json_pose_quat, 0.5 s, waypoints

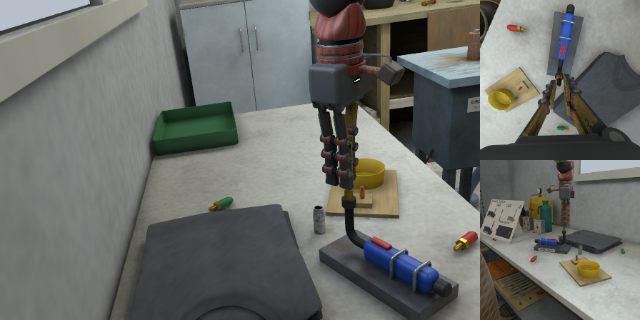R 689 -73 944, 0 0 -100, 94 33 0, 16. Camera 1091 444 1264, -37 -84 -40, -89 45 -12
{"arm": {"position": [0.689, -0.073, 0.944], "rotation": [0.000, -0.580, -0.815, -0.001], "gripper": 0.016}}

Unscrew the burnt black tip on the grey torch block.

{"arm": {"position": [0.682, -0.071, 0.945], "rotation": [0.000, -0.927, -0.375, 0.001]}}
